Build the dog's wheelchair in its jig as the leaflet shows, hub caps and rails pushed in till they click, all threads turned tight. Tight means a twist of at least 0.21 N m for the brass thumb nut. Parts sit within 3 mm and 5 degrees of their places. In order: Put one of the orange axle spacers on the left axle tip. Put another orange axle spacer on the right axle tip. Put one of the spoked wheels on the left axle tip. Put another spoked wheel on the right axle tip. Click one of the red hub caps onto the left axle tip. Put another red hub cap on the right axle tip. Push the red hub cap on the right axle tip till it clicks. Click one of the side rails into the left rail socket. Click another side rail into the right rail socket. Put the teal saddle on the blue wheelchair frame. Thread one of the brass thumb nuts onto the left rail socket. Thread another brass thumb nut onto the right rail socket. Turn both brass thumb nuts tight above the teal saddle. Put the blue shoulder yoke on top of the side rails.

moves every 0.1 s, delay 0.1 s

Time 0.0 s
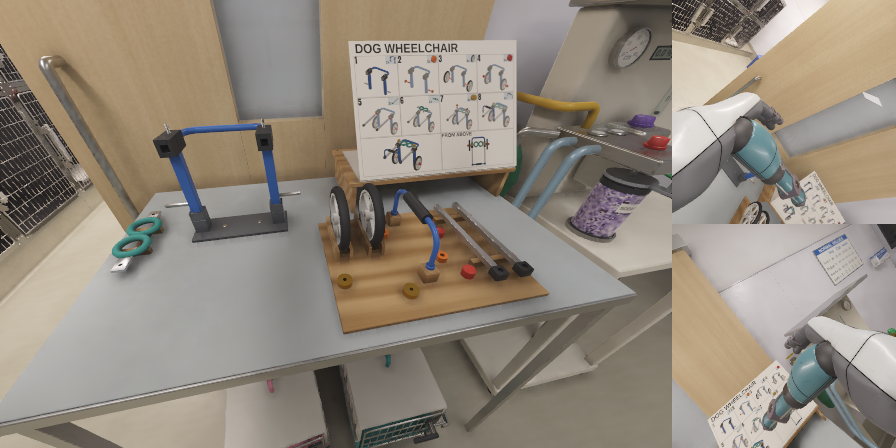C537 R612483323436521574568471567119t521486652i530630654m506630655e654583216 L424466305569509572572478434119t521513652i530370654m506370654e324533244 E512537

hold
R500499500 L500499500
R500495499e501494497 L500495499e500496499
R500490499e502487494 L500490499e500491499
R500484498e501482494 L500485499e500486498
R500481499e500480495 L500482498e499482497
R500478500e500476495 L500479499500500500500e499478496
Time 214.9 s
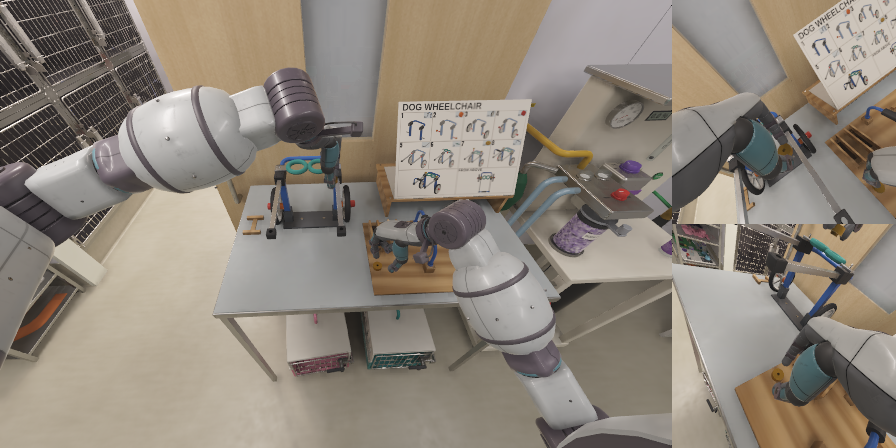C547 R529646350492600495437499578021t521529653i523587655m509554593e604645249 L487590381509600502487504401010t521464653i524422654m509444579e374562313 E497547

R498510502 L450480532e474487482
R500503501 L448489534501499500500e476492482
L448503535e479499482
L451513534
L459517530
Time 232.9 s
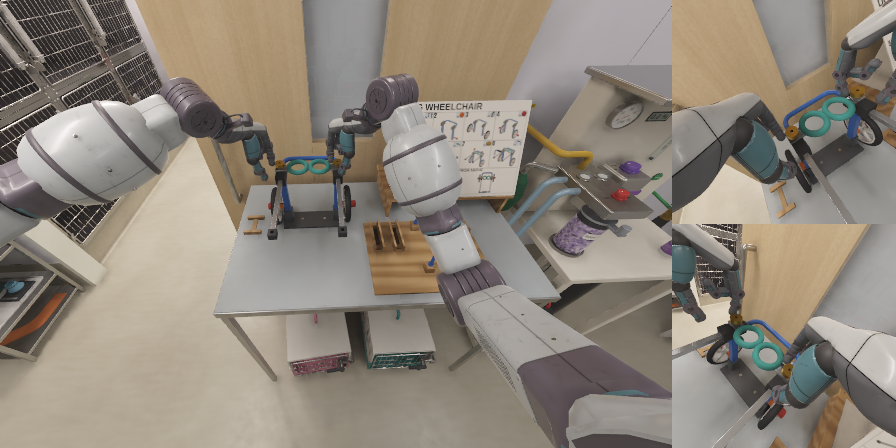C547 R497600404482598494453496588029t521524653i522593655m509554593e569620312 L446601398520598502489504401028t521476653i522409655m508446593e353568291 E497547

R517502502i500496500 L519502504e510500512
R518502499 L519504501e509500510
R519500496i500494499 L518501500
R515499503i500491499 L508500505i501505499
R507499512i501489499 L494499511i501506499
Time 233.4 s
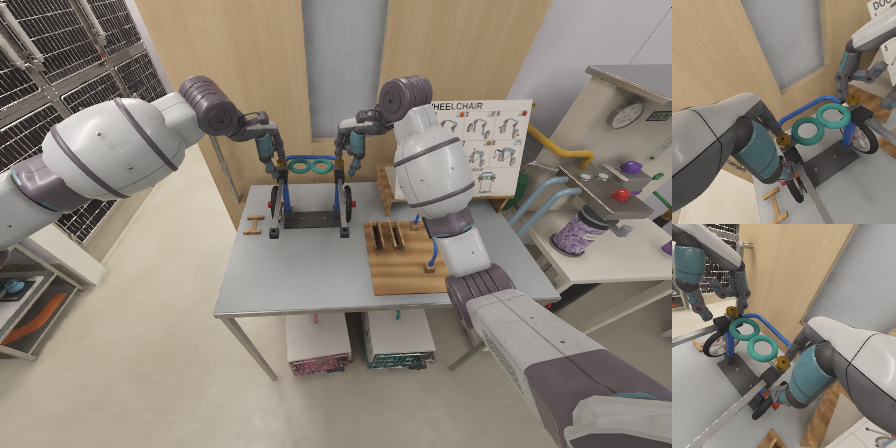C547 R504600403481598494453496588031t521524653i521598655m509554593e573621309 L453601400520598501489504401030t521476653i521404655m508446593e357568295 E497547

R487498513i501491499 L477499508i500506499
R471500508i500499500 L468501498i500502500
R470501495i499503500 L477503486
R483500485 L495500482i500499500
R500500486 L510499489
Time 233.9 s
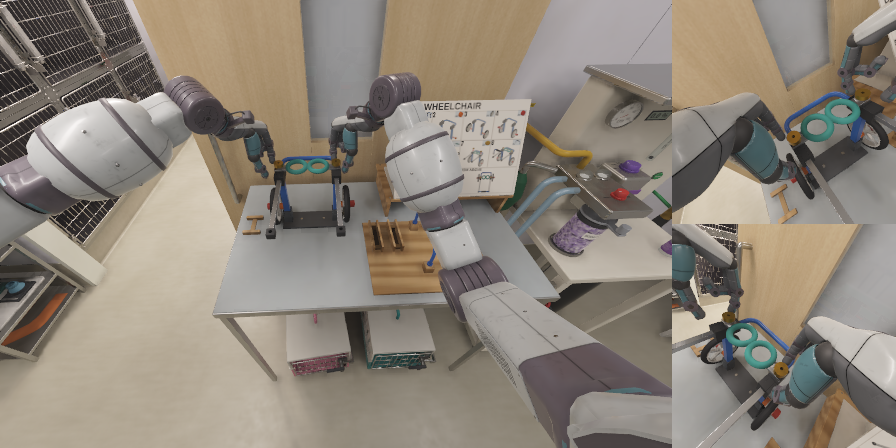C547 R498600407481598494453497588027t521524653i522589654m509554593e569619312 L445601401520598501489503401027t521476653i522410654m508446593e354568291 E497547

R512501495i500501500 L518499501
R516501501 L518500506e509499513
R517501502i500497500 L519503504e509499512
R518502498i500496500 L519505501i500499501
R519499496i500494500 L518501500
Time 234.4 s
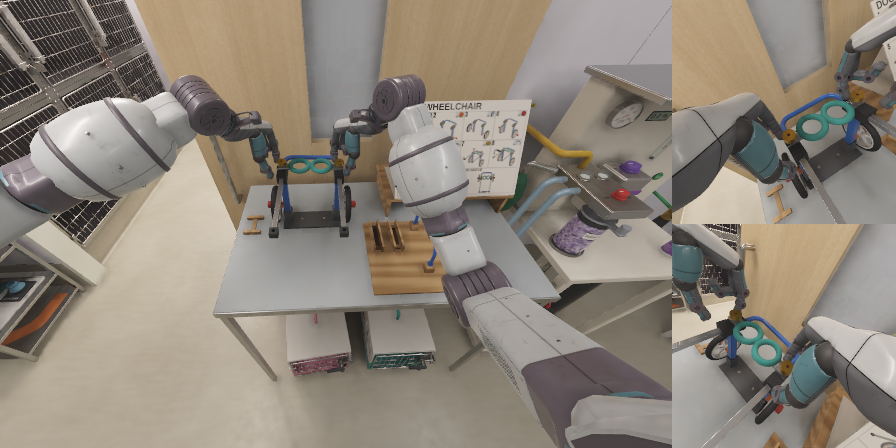C547 R501600403481598494453496588030t521524653i522596655m509554593e571620310 L450600400520598502490504401029t521476653i521406654m508446593e355567293 E497547

R516500503i500491500 L509500506i500505500
R507499512i501489499 L495499512i501507500
R487499514i501491499 L477499507i501506500
R471500510i500499500 L467501499i500502500
R474501503i499503500 L474502495
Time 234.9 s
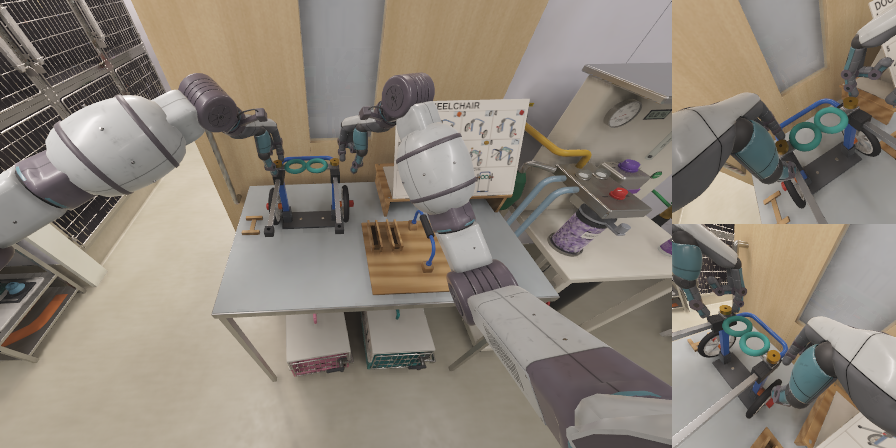C547 R503600407481598494453496588026t521524653i522588654m509554593e571619312 L449600403520598501489503401028t521476653i522409655m508446593e356568296 E497547

R489499500 Li499499500
Ri500502500 Li500499500
Ri500501500
L502501501
hold
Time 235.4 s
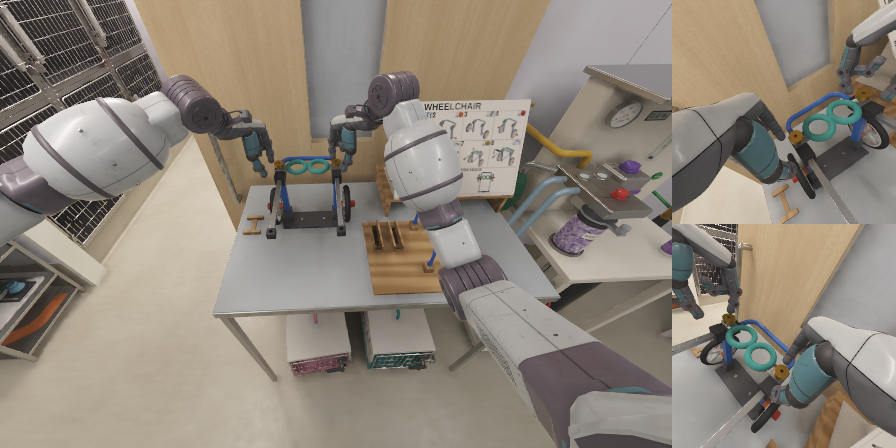C547 R498600408481598494453496588028t521524653i522591655m509554593e568618313 L444601402520598501489504401028t521476653i522409655m508446593e353567292 E497547

R497500500 L496500501
R498500500 L497501500
L499501500
R501501500
hold
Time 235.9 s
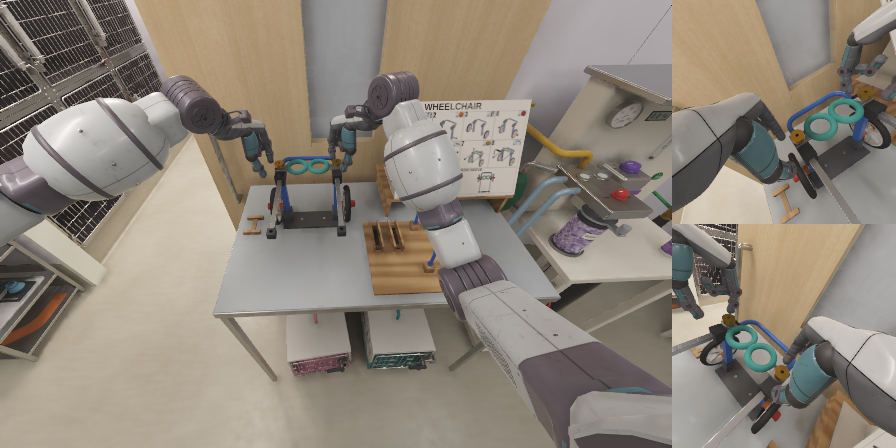C547 R498600408481598494453496588028t521524653i522591655m509554593e568618313 L443601402520598501489503401028t521476653i522409655m508446593e353568292 E497547

hold
R495500491 L502500491
R492500483e496509493 L505500484
R498501486 L510500489
R508500495 L513500501
